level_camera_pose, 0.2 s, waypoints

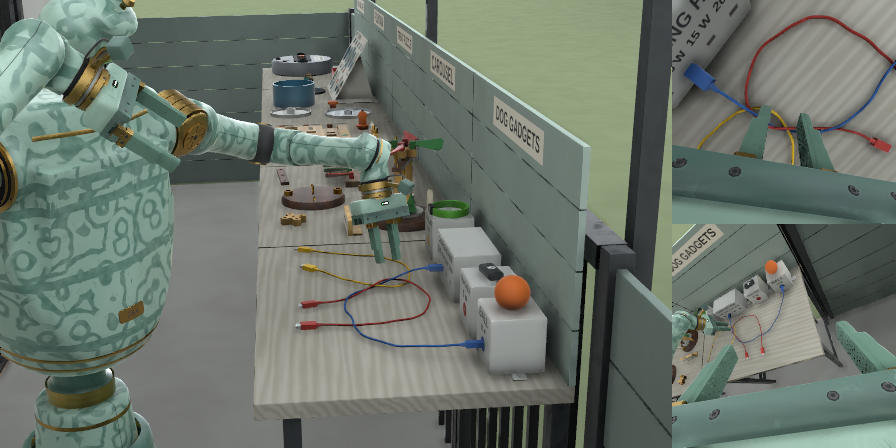R -233 271 1244, 75 61 24, 5 31 -95, 110. L 91 635 1756, 16 95 -26, -85 0 -53, 30. Camera 712, -1 31 95, 100 2 0
R442568561575561524505531405110 L523659689516595474415500447030

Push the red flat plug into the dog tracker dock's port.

L519659687511595472408499462030
